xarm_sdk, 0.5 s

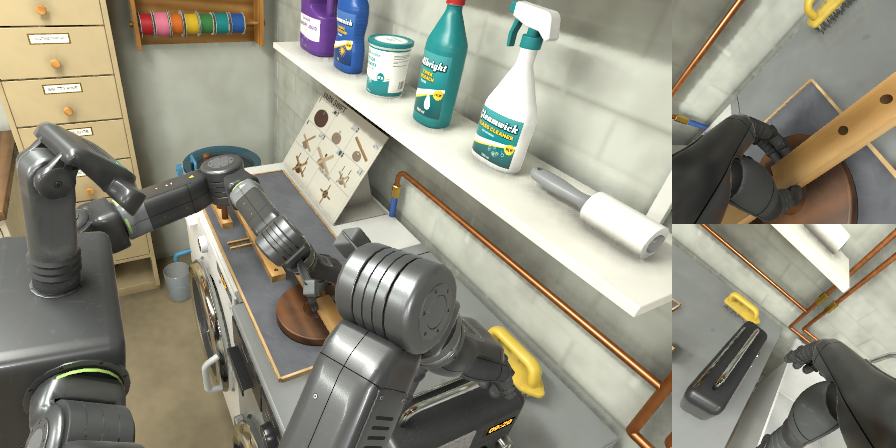R 439 -401 332, 0 0 -100, 100 0 0, 96, tips 15 -12 123, 21 106 124, 4 106 125, -13 107 122, -28 104 102. L 501 -8 82, -1 10 -99, -100 1 1, 30, tips 15 -25 124, 24 -70 125, 6 -70 125, -10 -43 56, -22 -42 51. Base. Camera 167 -611 762, 41 72 -57, 89 -44 8
right.set_servo_cartesian([438.9, -400.9, 332.5, -179.8, -0.1, 90.0])
right.set_gripper_position(850)
right.move_thumb(15.0, -12.0, 123.1)
right.move_index(21.1, 105.6, 124.2)
right.move_middle(3.9, 106.3, 125.3)
right.move_ring(-12.5, 106.7, 121.6)
right.move_little(-28.1, 104.4, 102.2)
left.set_servo_cartesian([500.6, -7.9, 81.5, 179.6, 5.8, -90.7])
left.set_gripper_position(264)
left.move_thumb(15.4, -24.9, 124.0)
left.move_index(23.6, -69.8, 124.8)
left.move_middle(6.0, -69.6, 125.3)
left.move_ring(-10.2, -43.5, 55.6)
left.move_little(-22.1, -42.0, 51.0)
base.move(0.0, 0.0, 0.0)

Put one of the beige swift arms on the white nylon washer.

right.set_servo_cartesian([438.6, -401.0, 332.6, -179.8, 0.0, 90.0])
left.set_servo_cartesian([499.9, -7.5, 83.7, 179.6, 5.9, -90.7])
left.set_gripper_position(307)
left.move_thumb(15.3, -22.1, 124.4)
left.move_index(23.7, -72.6, 125.2)
left.move_middle(6.2, -72.5, 125.6)
left.move_ring(-10.5, -42.9, 55.7)
left.move_little(-21.7, -42.0, 51.2)
base.move(0.0, -0.1, 0.0)
